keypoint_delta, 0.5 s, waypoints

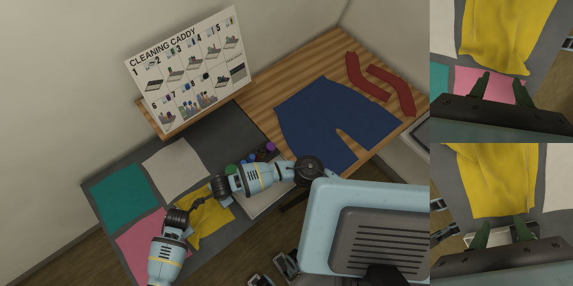R 24 1105 222, 0 100 2, -60 -1 80, 50. L -123 1104 108, 0 100 -1, 60 -1 -80, 50. Base. Camera 1210, 0 92 40, 100 0 0

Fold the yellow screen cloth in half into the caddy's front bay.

R491588522503499499501501498 L494592517502500503500500502 B500500500
